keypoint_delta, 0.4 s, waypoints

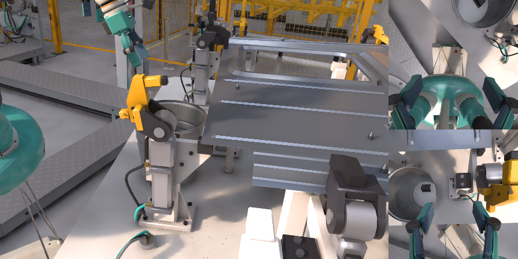R -137 273 927, 44 90 -5, -13 1 -99, 66. L -307 208 1121, 0 100 0, 61 0 -79, 96. Camera 799, 2 46 89, 100 -4 0

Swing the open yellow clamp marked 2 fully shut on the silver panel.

R474470414509496496508495496 L500500500500500500500500500
